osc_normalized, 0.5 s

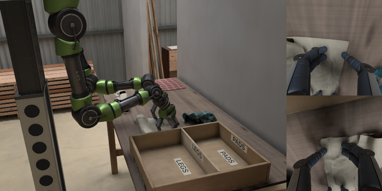R 510 -126 21, 0 -1 -100, -100 9 -1, 36, tips 0 -27 145, 12 26 147, -12 26 147. L 538 62 18, -1 1 -100, 100 -8 -1, 36, tips 0 27 146, 12 -26 146, -12 -26 146. Base. Camera 96 -1283 685, 23 91 -35, 96 -26 -4

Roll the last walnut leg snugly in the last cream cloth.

[-0.003, 0.001, -0.014, 0.000, 0.000, 0.000, 0.43, 0.000, 0.000, 0.000, 0.000, 0.000, 0.000, 0.000, 0.000, 0.000, -0.003, -0.005, -0.013, 0.000, 0.000, 0.000, 0.43, 0.000, 0.000, 0.000, 0.000, 0.000, 0.000, 0.000, 0.000, 0.000, 0.000, 0.000, 0.000]
